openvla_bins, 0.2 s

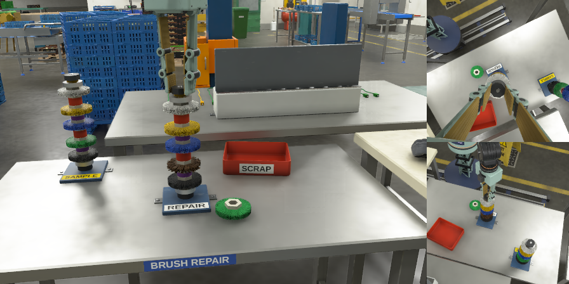R -79 -140 933, 2 94 35, -88 -15 44, 40. Camera 505, -2 -94 -35

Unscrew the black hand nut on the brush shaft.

128 128 128 127 70 106 44
